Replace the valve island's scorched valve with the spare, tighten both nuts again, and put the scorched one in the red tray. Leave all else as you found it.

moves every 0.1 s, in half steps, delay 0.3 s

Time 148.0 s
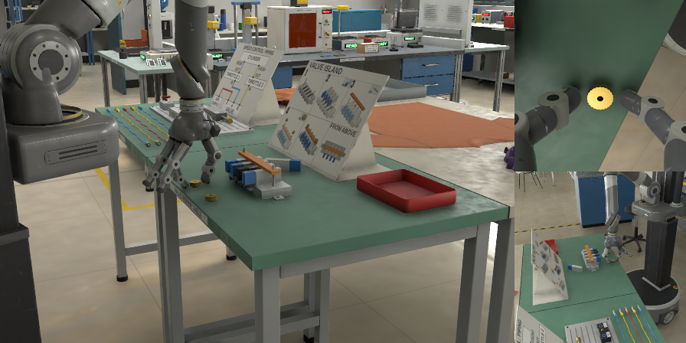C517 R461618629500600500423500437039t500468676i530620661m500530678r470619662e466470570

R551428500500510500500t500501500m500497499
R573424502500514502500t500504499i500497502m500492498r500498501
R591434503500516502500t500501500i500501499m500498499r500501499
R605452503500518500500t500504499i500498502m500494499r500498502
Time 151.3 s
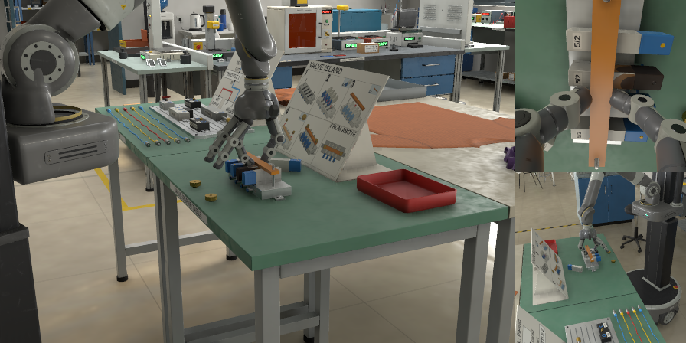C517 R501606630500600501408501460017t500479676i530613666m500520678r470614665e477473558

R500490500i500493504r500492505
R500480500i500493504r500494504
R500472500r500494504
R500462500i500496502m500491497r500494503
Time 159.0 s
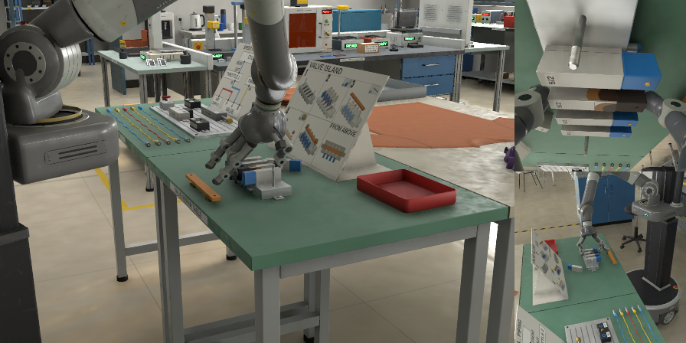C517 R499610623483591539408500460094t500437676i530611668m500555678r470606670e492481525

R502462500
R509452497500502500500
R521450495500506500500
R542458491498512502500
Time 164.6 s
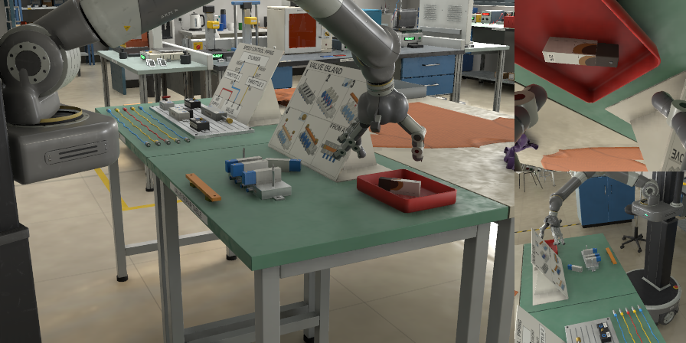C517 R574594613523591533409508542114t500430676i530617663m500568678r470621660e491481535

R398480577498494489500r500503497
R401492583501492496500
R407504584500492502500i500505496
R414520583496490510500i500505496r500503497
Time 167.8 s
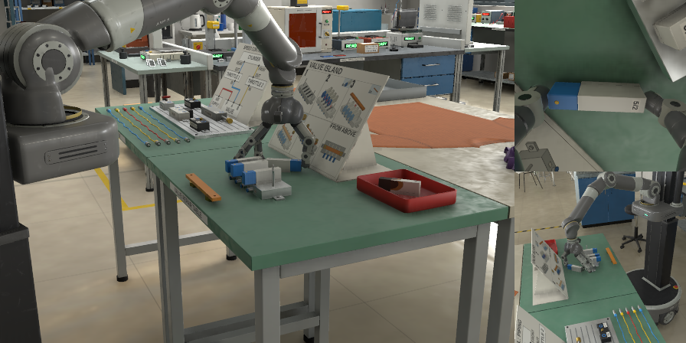C517 R518615661500600500402500522094t500437676i530617664m500555678r470615665e476501584

Ri500500499
R500498500t500507500i500501499m500489499r500498501
R500492500t500511500i500499501m500484499r500496502
R500484500i500492505m500483499r500494503
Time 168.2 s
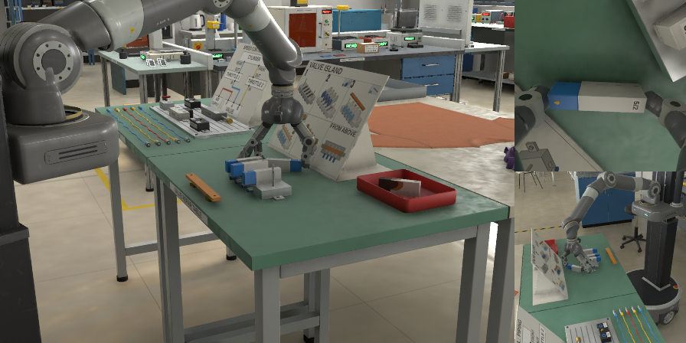C517 R518615661500600500402500522094t500437676i530612668m500555678r470608670e476501584

R500470500t500512500i500493505m500482499r500493504
R498458500500504500500r500492504
R497452495500512500500i500496502m500483498r500493503
R497454491500526500500i500499501r500495502
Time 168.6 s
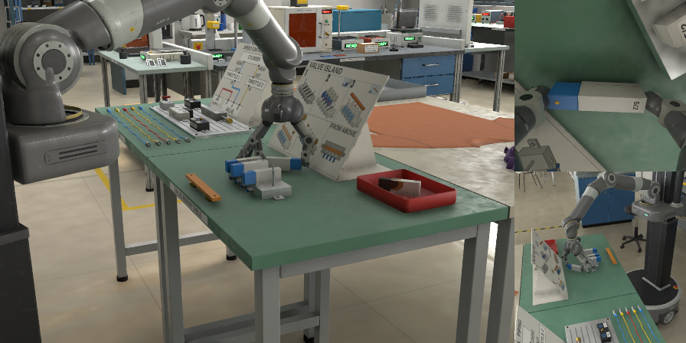C517 R518612661500600500402500522093t500438676i530607671m500554678r470602673e476498583

R496464485500548502500
R495478479500566502500i500499501
R494486473500576500500i500502499
R493490466498582500500
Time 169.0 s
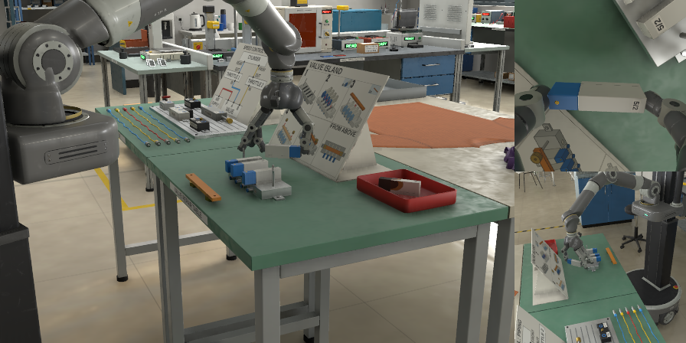C517 R517603659500600500409500542092t500438676i530606671m500554678r470595676e474491581

R492492460498584502500
R493492458500584502500
R491492456500584500500
R487492455500584500500
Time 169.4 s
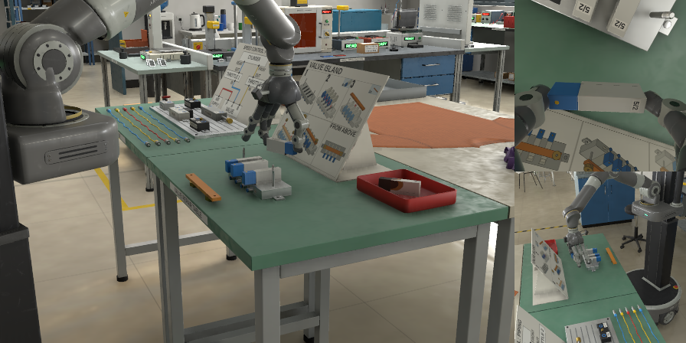C517 R516600653500600500444500583092t500438676i530606672m500554678r470595676e470483579

R481492452500584500500
R480490450498584500500
R474490449498584502500
R467492452500584502500
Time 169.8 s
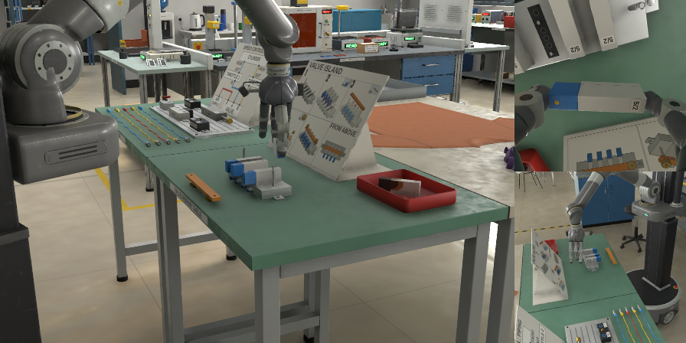C517 R513599642500600501514499599092t500438676i530606672m500554678r470595676e465474576

R463494451500582500500
R461500453498576500500
R464512462498562500500
R474528475500544502500
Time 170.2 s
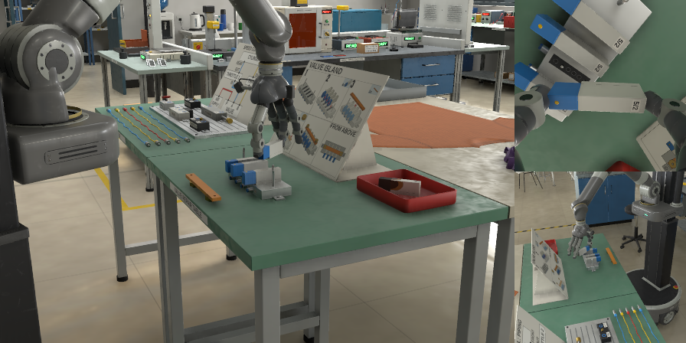C517 R507597632500600500565500576092t500438676i530606672m500554678r470595676e456465574

R486538488500524502500
R495538493498508500500
R496528497
R498516500500500500500
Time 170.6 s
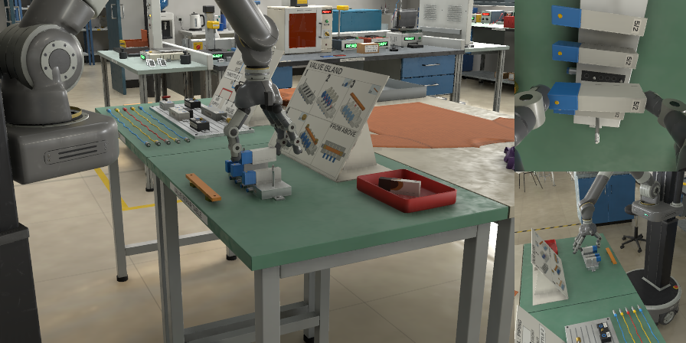C517 R501601625500600500591500542092t500438676i530606672m500554678r470595676e453463575

R500506500
hold
hold
hold
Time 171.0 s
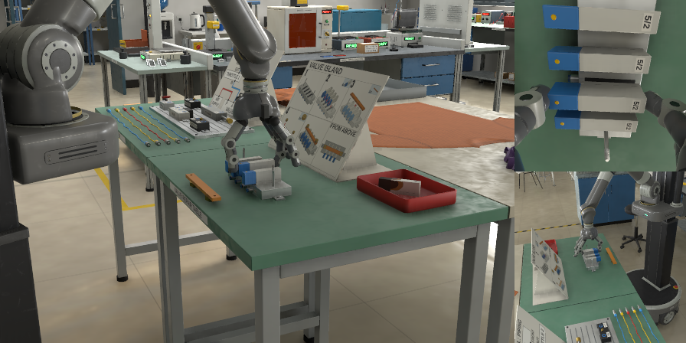C517 R500607625500600500592500540092t500438676i530606672m500554678r470595676e454465577

hold
R500500500
R500502500
R500506502
R500506500
R500508500
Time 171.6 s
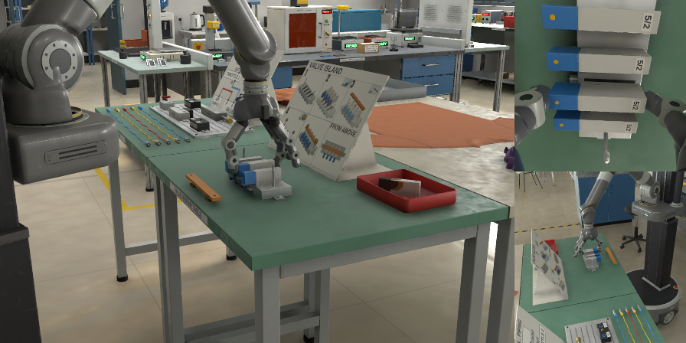C517 R500607625500600500591500540092t500438676i530606672m500554678r470595676e454465577

R500508500
R500506500
R500504500
hold
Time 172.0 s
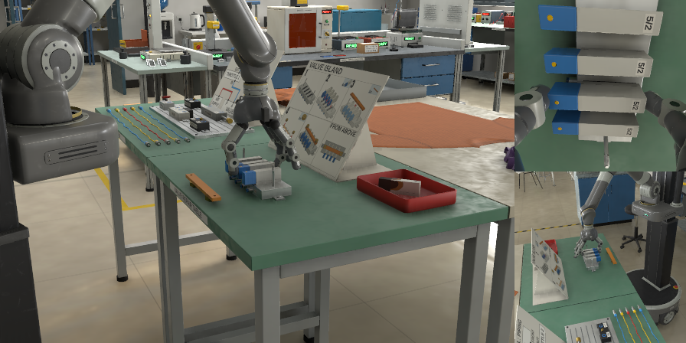C517 R500609625500600500591500540092t500438676i530606672m500554678r470595676e454466577

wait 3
Rt500507500i500501499m500490499
Rt500501500i500501500m500498500
Rt500499500m500501500
R500498500t500497500i500501499m500502500
R500490500t500496500m500503500
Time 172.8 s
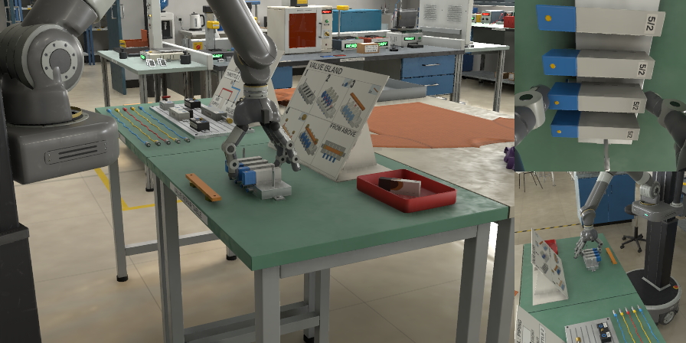C517 R500610625500600500591500540094t500437676i530605672m500555678r470595676e455467578

R498480500t500494500i500503498m500508500r500505498
R496466497500490500500t500493500i500511492m500511500r500515492
R490456496500476500500t500507500i500518486m500495500r500529481
R483460495500454500500t500514500m500488500
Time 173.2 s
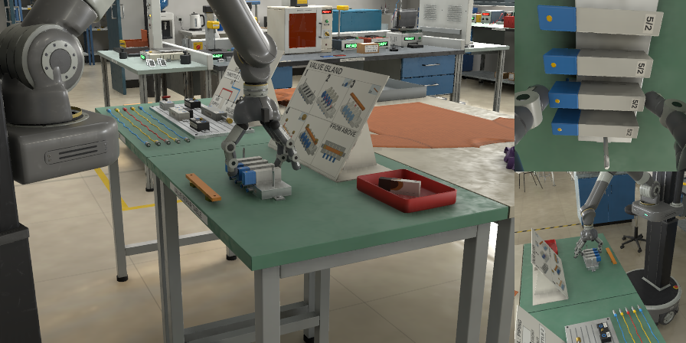C517 R500607625500600500591500540101t500434676i530606671m500558678r470596676e454465577

R475472492500432500500t500509500m500488500
R469486491500414502500t500504500i500504497m500488500
R465494490500404502500t500504500m500488500
R463498490500402500500t500506500m500488500
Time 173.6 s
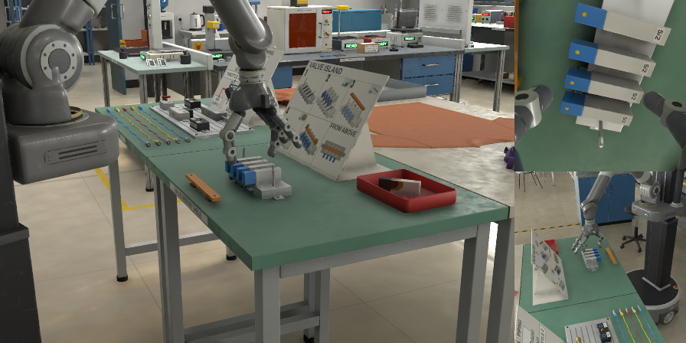C517 R496599624500600501566499575087t500441676i530624658m500552678r470624657e452459571

R463500490500400500500t500509500m500488500
R463504488498400502500t500510500m500488500
R463508488500402502500t500511500m500489500
R463512490500402500500t500512500m500495500
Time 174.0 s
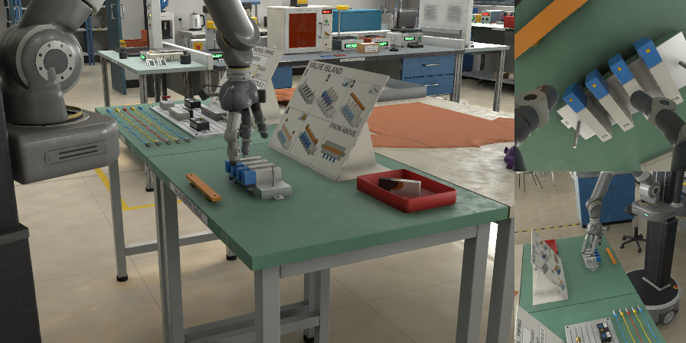C517 R488599621500600501505499600070t500446676i530625657m500539678r470625657e454456564

R463512490500400500500t500512500m500497500
R463516490500400500500t500512500
R463518488500402500500t500501500m500498500
R461520488500402502500t500503499i500498501m500493499r500498502
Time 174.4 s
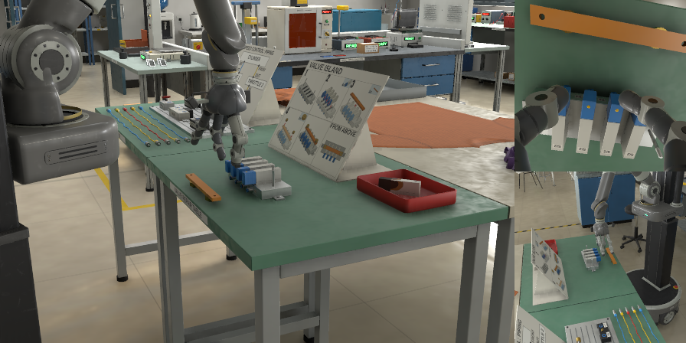C517 R480601619500600500434500575048t500458676i530625657m500530678r470625657e457456560

R463522490500402502500t500504500i500499500m500499500r500499500
R467524491500410500500t500506500i500501499m500501500r500500499
R471522491500422500500t500505500r500501499
R479516494500444500500t500502499i500501500m500498499r500501500
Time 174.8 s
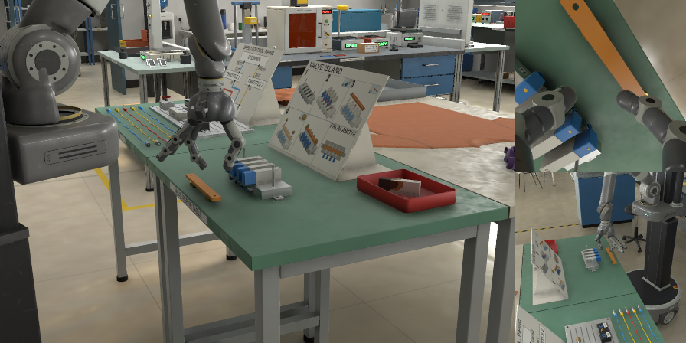C517 R471606616499600500400499499038t500465676i530623658m500526678r470623658e461458558

R487512496500466500500t500502500m500501500r500501500
R494504499500484500500
hold
R500500500
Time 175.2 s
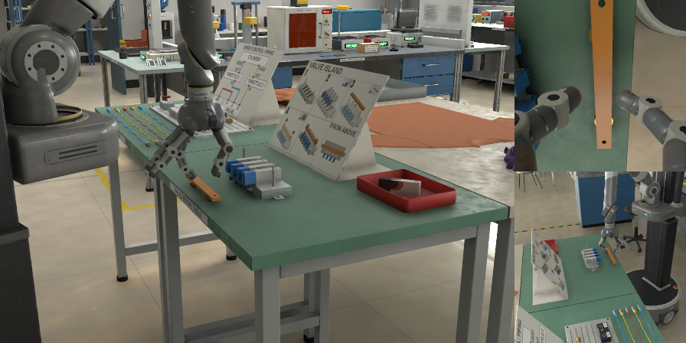C517 R467609615500600499408500461036t500468676i530625657m500527678r470625656e463460558

Ri500501499
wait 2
R500510500502500500500i500502498
R498520500
R498528500
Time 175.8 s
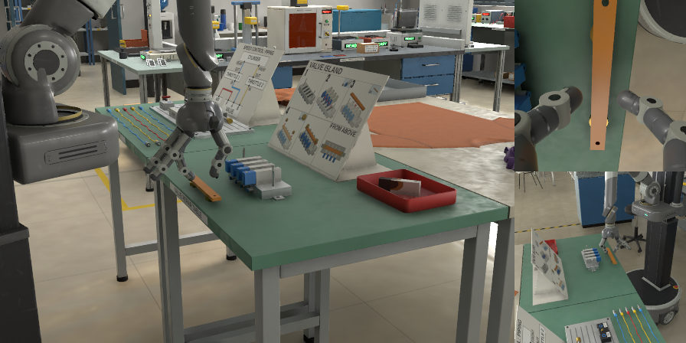C517 R467609615500600499408500461036t500469676i530623658m500528678r470625657e463460558

R500530500t500505500i500502498m500496500
R502522498
R500512500t500505500m500495500
R500504500t500505500m500495500
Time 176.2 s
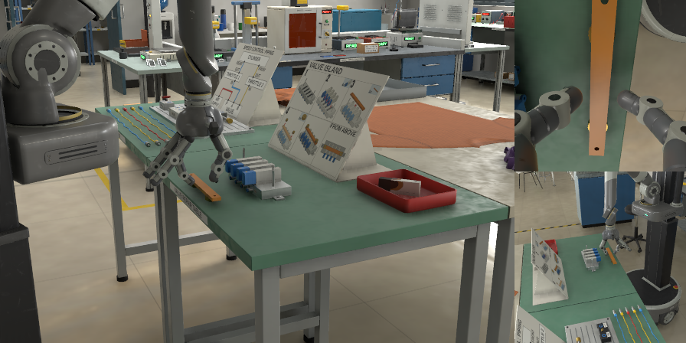C517 R467614615500600500408500461036t500469676i530623659m500528678r470625657e465463561

Rt500505500m500496500
Rt500505500m500495500
Rt500505500m500495500
Rt500501500m500499500
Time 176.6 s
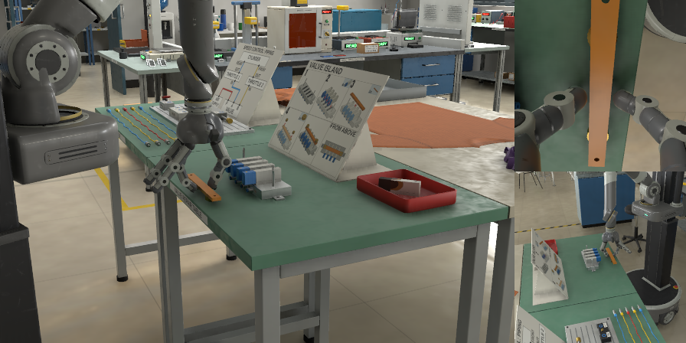C517 R467617615500600500408500461024t500475676i530622659m500523678r470625657e465464562

Rt500504498i500501499m500494498r500499501
Rt500508497i500498502m500488495r500495504
Rt500512495i500494505m500483493r500491508
Ri500492507
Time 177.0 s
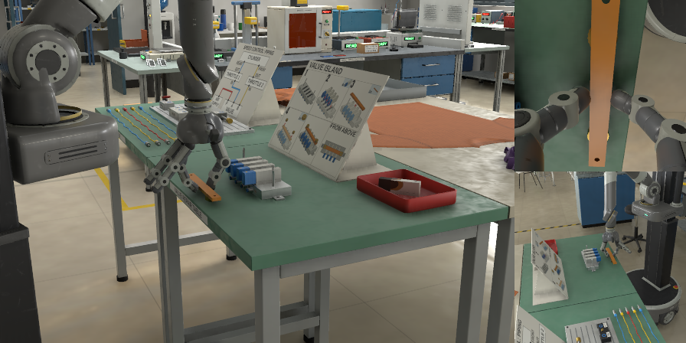C517 R467617615500600500408500461019t500478676i530622659m500520678r470625657e465464562

Ri500491506m500483494r500492506
Ri500493505r500492506
Ri500493505r500492506
R500494500i500492505r500492505
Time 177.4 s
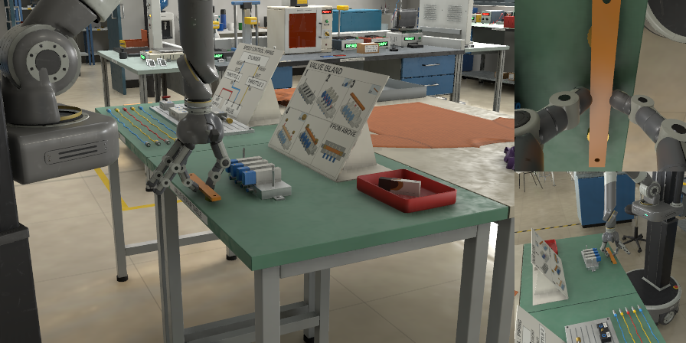C517 R467617615500600500408500461017t500479675i530613667m500519678r470616665e465464562

R502486500i500495503m500483493r500495503
R512472504i500499500r500498501
R523460510500498500500i500498501r500496502
R538450516
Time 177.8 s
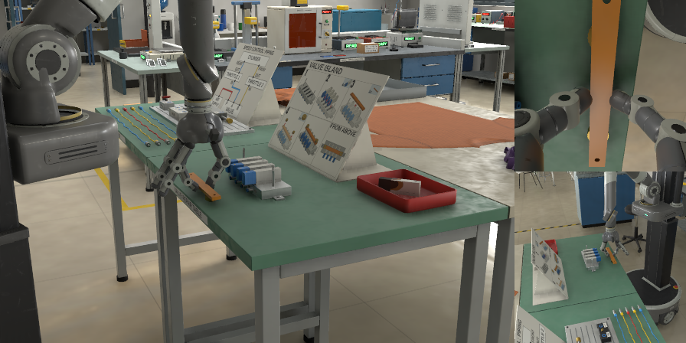C517 R467615615500600500408500461017t500479675i530604672m500519678r470606671e465463561

R551444522i500495502r500496502
R562444528r500496502
R568448531i500497501r500496502
R574458532i500495502r500496502
